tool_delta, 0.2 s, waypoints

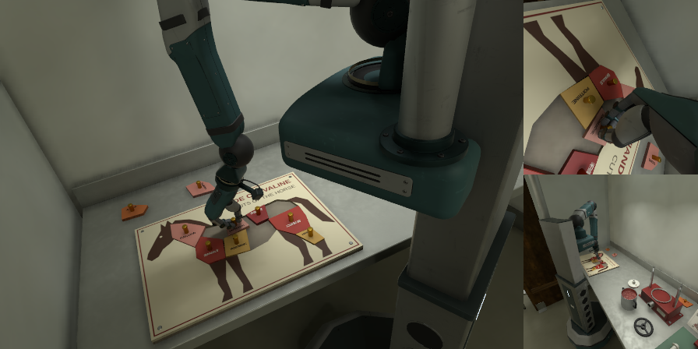R -159 598 664, 22 91 35, -92 32 -25, 7, tips 17 34 125, 23 54 125, 6 58 125. Base. Camera 637, -8 57 82, 99 14 0

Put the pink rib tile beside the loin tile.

R499499503500500501496t500504499i500499500m500500500 B500500500
